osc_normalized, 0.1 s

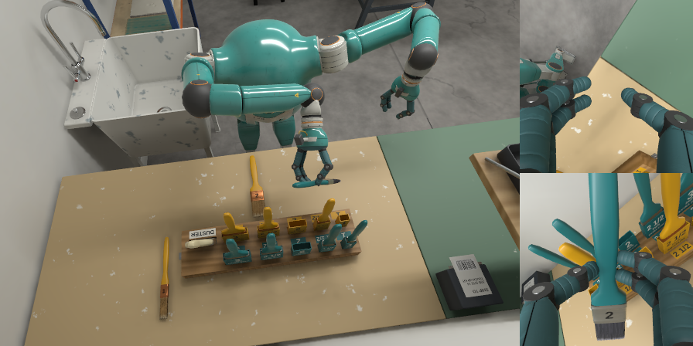R 549 68 264, 82 -10 -56, -40 -80 -45, 17, tips 0 -16 143, 12 19 146, -12 17 145. L 278 425 178, -1 0 -100, 85 52 -1, 33, tips 0 26 145, 12 -25 147, -12 -25 147. Base. Camera 906 -91 1010, -48 2 -88, 12 99 -5

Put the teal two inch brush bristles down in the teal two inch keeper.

[0.094, -0.040, 0.058, -0.203, -0.101, 0.120, 0.97, 0.000, 0.000, 0.000, 0.000, 0.000, 0.000, 0.000, 0.000, 0.000, 0.000, 0.000, 0.000, 0.000, 0.000, 0.000, 0.48, 0.000, 0.000, 0.000, 0.000, 0.000, 0.000, 0.000, 0.000, 0.000, 0.000, 0.000, 0.000]
